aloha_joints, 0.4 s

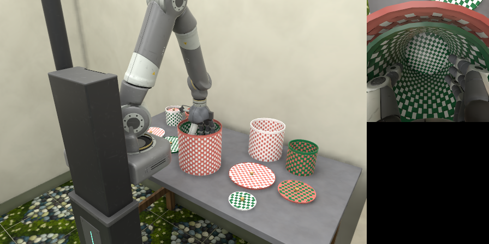R joints 36 17 36 137 -29 35 0, 415 -18 122, 0 0 -100, 99 11 0, 116, tips 0 -75 178, 30 59 182, 0 64 178, -30 59 182. Torso joints 773. Base. Camera -487 -698 718, 69 60 -41, 64 -77 -3
[0.630, 0.296, 0.620, 2.396, -0.505, 0.614, 0.005, 0.76, 0.000, -0.075, 0.178, 0.030, 0.059, 0.182, 0.000, 0.064, 0.178, -0.030, 0.059, 0.182, 0.773, 0.000, 0.000, 0.000]

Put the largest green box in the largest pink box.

[0.624, 0.300, 0.615, 2.397, -0.510, 0.608, 0.013, 0.86, 0.000, -0.090, 0.172, 0.030, 0.071, 0.179, 0.000, 0.065, 0.178, -0.030, 0.071, 0.179, 0.773, 0.000, 0.000, -0.001]
